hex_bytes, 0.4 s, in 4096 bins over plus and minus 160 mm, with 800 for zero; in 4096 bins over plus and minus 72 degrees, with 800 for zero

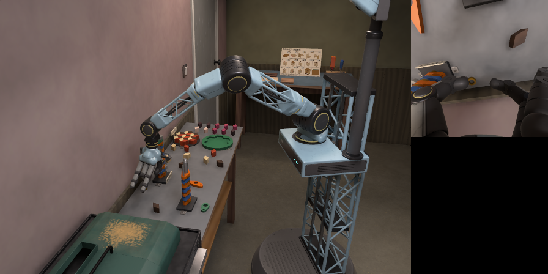R -282 910 1464, -8 100 3, -45 -1 -89, 41, tips 0 -33 157, 30 122 159, 0 31 160, -30 121 160. Base. Camera 1017, -1 43 90, 100 2 0

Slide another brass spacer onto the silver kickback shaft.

56170FB417B37D3608BB8800800800800800800800800800800800800800800800
